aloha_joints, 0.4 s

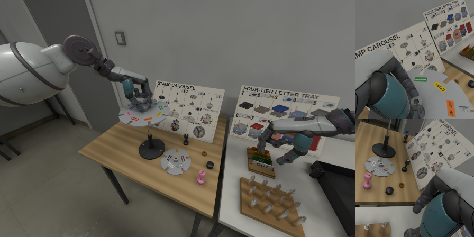R joints 117 64 -73 120 102 -63 -3, 622 -163 168, -13 8 -99, 50 86 0, 20, tips 21 30 153, 22 86 155, 9 55 92. L joints 91 83 -37 120 105 -67 21, 605 329 261, -14 -34 -93, -93 37 0, 7, tips 23 -38 153, 24 -75 155, 8 -56 78. Torso joints 293. Base. Head 22 35. Camera 256 34 499, 76 31 -57, 38 -92 0
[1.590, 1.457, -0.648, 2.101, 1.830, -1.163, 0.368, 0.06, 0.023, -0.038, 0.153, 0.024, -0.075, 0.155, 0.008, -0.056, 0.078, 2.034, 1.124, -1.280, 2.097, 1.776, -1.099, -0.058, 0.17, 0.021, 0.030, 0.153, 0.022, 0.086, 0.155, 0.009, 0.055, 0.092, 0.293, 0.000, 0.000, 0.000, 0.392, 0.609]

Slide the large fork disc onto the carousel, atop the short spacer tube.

[1.483, 1.498, -0.694, 2.128, 1.795, -1.024, 0.322, 0.00, 0.026, -0.056, 0.148, 0.027, -0.058, 0.149, 0.008, -0.056, 0.078, 2.034, 1.124, -1.280, 2.097, 1.776, -1.098, -0.058, 0.17, 0.021, 0.030, 0.153, 0.022, 0.086, 0.155, 0.009, 0.055, 0.092, 0.293, 0.000, 0.000, 0.000, 0.392, 0.609]
